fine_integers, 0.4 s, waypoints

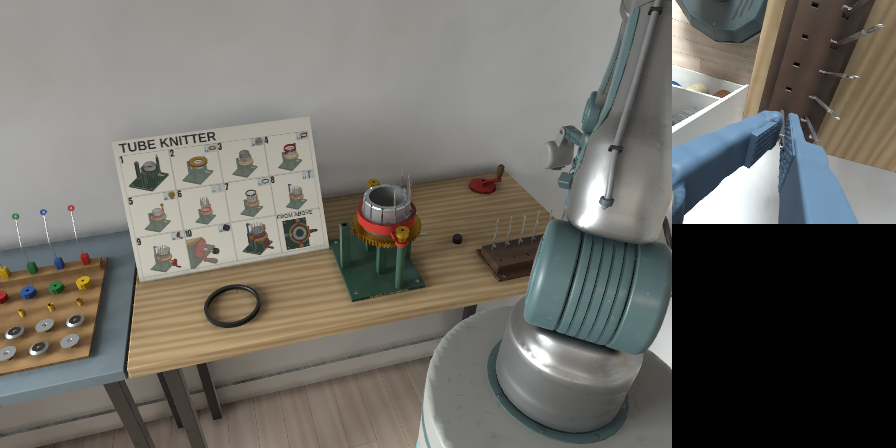R 483 -200 91, -1 0 -100, 96 28 -1, 4. Base. Camera -370 258 727, 80 4 -60, 4 -100 -3
48338,-19972,9132,-18819,-25111,91,394,0,0,0

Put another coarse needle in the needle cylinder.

48610,-17447,21955,-16615,-26568,94,0,0,2,-1
